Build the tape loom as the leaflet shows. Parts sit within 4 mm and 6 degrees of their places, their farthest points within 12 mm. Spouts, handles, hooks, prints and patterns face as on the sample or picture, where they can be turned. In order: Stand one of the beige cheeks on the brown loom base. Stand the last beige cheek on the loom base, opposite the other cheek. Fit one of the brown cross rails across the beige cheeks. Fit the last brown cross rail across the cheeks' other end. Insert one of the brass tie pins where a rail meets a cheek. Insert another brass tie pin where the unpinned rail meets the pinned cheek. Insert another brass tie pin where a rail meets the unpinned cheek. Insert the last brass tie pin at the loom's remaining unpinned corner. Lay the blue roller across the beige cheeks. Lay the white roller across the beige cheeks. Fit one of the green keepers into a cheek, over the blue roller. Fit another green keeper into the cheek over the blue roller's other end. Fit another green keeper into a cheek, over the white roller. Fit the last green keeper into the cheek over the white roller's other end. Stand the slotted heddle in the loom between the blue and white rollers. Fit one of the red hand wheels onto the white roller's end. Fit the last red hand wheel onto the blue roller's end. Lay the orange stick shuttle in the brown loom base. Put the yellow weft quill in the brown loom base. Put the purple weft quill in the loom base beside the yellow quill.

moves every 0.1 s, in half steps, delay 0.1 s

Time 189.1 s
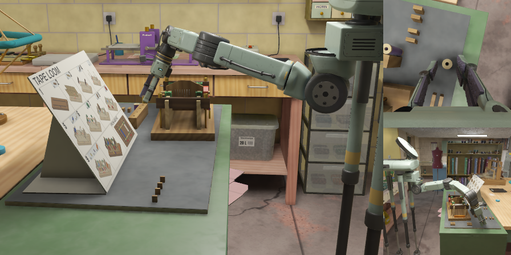C517 R456599675457590494487500599041e514544593

hold
hold
hold
hold
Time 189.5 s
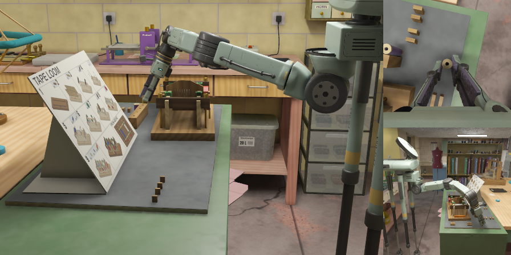C517 R456599675457590494487500599020e514544593

hold
hold
hold
R500498500
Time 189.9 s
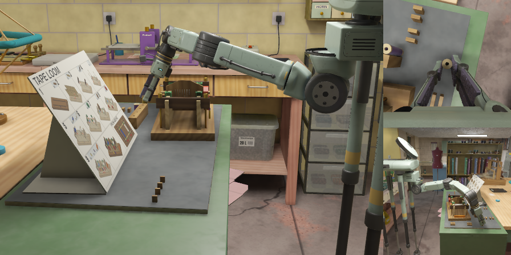C517 R456599675457590494487500599019e514544593

R500486500
R501468498
R510444493
R521428486500502500500
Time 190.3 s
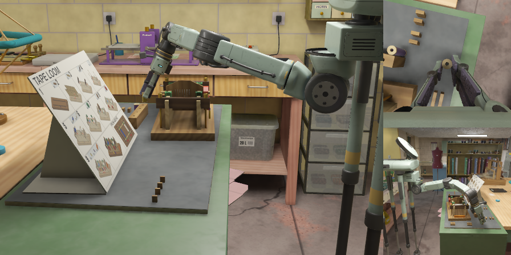C517 R456594674457590494487500599019e514543593

R540420473500506500500
R558424459500510500500e491450436
R571430448500512500500e484466421
R576438442500512497500e485474419
